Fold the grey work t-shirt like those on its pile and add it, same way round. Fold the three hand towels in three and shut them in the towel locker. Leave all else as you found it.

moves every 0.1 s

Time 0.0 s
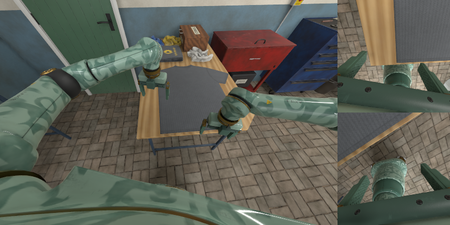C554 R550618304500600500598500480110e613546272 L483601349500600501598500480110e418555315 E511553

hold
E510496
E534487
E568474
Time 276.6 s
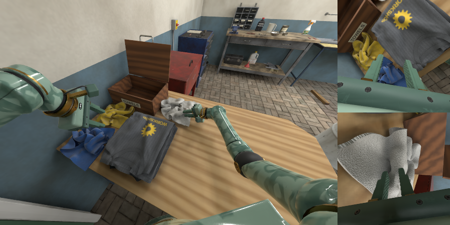C546 R525639381427550546457413526023e569602285 L438578319517588545518542411044e374557255 E488545

R498496501
R499497499e496502499
R501499496e498504495
R503500491
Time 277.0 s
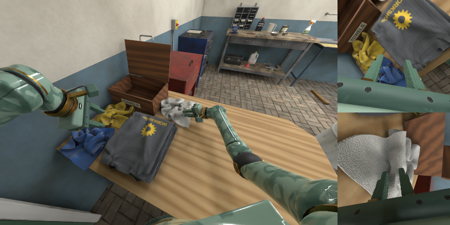C546 R525638381427550546457414526023e569603284 L438578319517588545518542411044e374557255 E488545

R504499490
R503499493
hold
hold
hold
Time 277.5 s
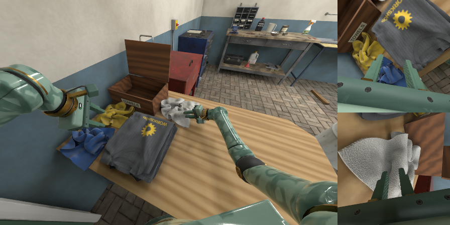C546 R526638378427550546457414526023e570604281 L438578319517588545518542411044e374557255 E488545

hold
R502491495497499495503
R504484490494497490506
R504481487493497488500
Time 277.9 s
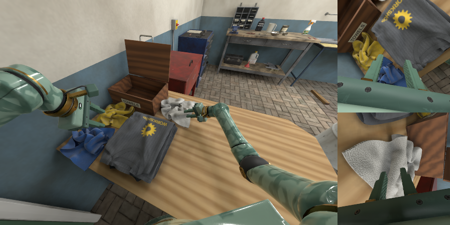C546 R527634376431559541449419530029e573603281 L438578319517588545518542411044e374557255 E488545

R503484487493497488503
R503486489492496487500
R503489490492496487504
R502493490493497487500
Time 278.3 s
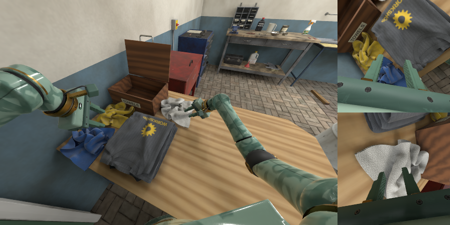C546 R529629371442575531434434535036e578600285 L438578319517588545518542411044e374557255 E488545

R500497491493497487500
R500499492492497486500
R499501493492497485500
R498503493493497485500
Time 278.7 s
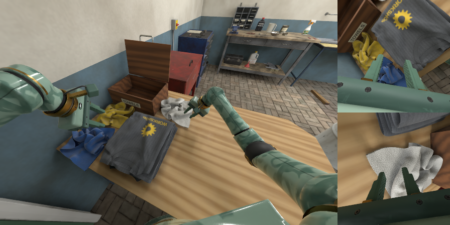C546 R529629368458589521420454539036e578595291 L438578319517588545518542411044e374557255 E488545

R498504494493497485503
R497504494493497485500
R496505495494497485500
R495507496493497485500
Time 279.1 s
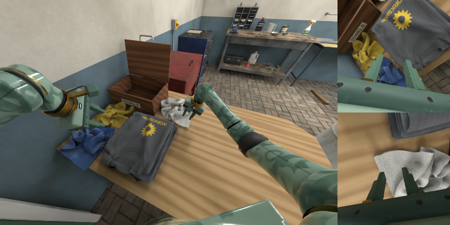C546 R527631366479597510411476538036e573590297 L438578319517588545518542411044e374557255 E488545

R494509497493497485505
R493511497493497485500
R493512498494497486500
R496507499497498491500
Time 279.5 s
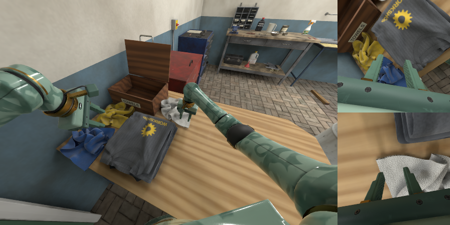C546 R525635366499600500407499535041e562585303 L438578319517588545518542411044e374557255 E488545

hold
hold
R503507496
R504515494
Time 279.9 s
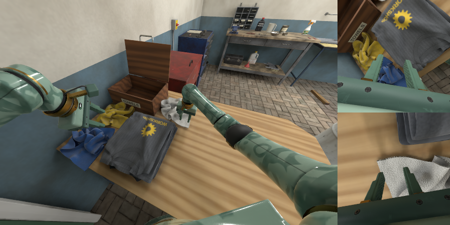C546 R526638365500600500406500535041e561585303 L438578319517588545518542411044e374557255 E488545

R504517494
R503514496
R502511498
R500510499
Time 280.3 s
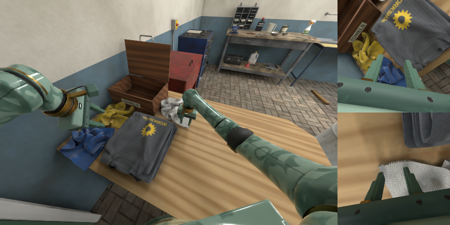C546 R527644363500600500406500535041e562588301 L438578319517588545518542411044e374557255 E488545

R500509499
R500506499
R500503499
hold
hold
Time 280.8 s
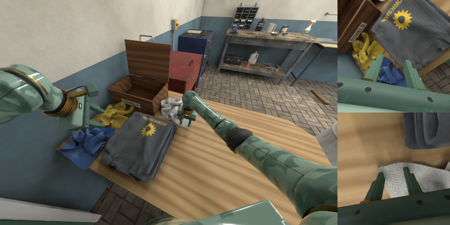C546 R527646363500600500406500535041e562588300 L438578319517588545518542411044e374557255 E488545

R499501500500500500493
R497502501500500500490
R496501501500500500490
R496501501500500500490
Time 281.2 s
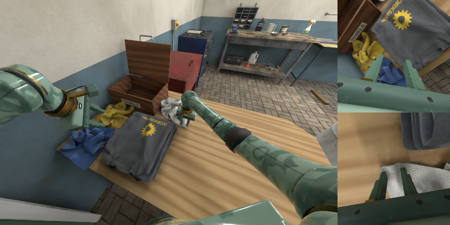C546 R525646364500600500406500535021e561588301 L438578319517588545518542411044e374557255 E488545

R496501501
R496501501500501500493
R496501501
R496501501500500501495
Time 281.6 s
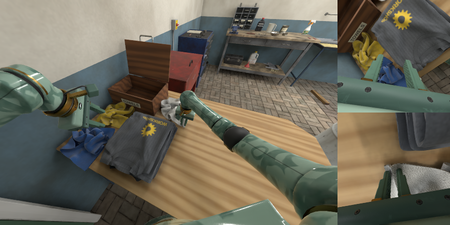C546 R524646364500600500407500536008e559587301 L438578319517588545518542411044e374557255 E488545

R496501501
R496501501500500500497
hold
R499501500500500500504
